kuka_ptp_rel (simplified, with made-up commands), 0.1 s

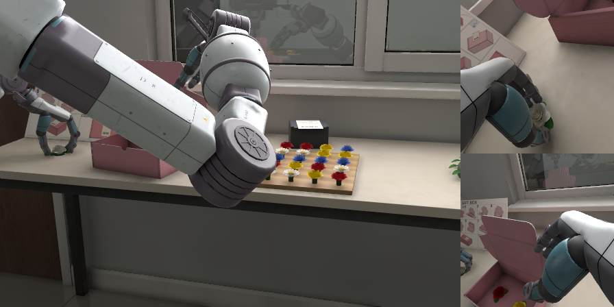R joints 62 41 -23 107 72 -64 33, 755 -140 1001, -7 66 -75, 97 21 10, 62, tips 21 17 153, 30 99 154, 5 99 154. L joints 47 39 -14 99 52 -71 -14, 735 320 771, 0 0 -100, -85 52 0, 46, tips 21 -20 154, 30 -88 155, 6 -85 155. Torso joints 433. Base. Camera -419 -896 1199, 85 45 -28, 46 -89 -2

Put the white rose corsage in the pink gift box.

R: PTP_REL {A1 -0.31, A2 -0.54, A3 1.34, A4 -0.55, A5 0.65, A6 0.89, A7 2.45}
R: GRIP(62.0)
L: GRIP(29.0)
L: SET_thumb({thumb_x 0.7, thumb_y -4.2, thumb_z -1.0})
L: SET_index({index_x 0.0, index_y 1.9, index_z -0.9})
L: SET_middle({middle_x 0.0, middle_y 1.5, middle_z -0.2})
